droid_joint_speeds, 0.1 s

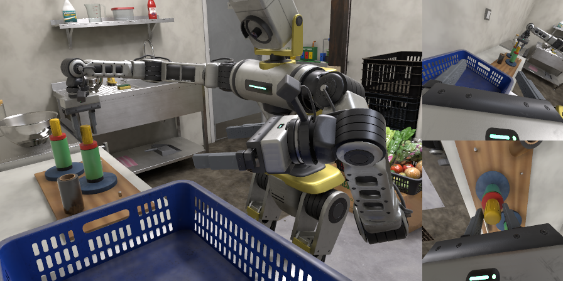R joints 97 54 -88 69 -89 99 -82, 520 -391 206, 0 0 -100, 99 13 0, 43. L joints 24 40 28 106 -74 89 -32, 440 308 334, 51 -84 -16, -85 -53 5, 110. Torso joints 440. Base. Camera 709 745 522, -48 -82 -33, -85 52 -6

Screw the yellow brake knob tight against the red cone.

[-0.04, 0.03, 0.06, 0.04, -0.04, 0.00, -2.03, 0.61, 0.00, 0.00, 0.00, 0.01, 0.00, 0.00, 0.01, 0.00, 0.000, 0.000, 0.000, 0.00]
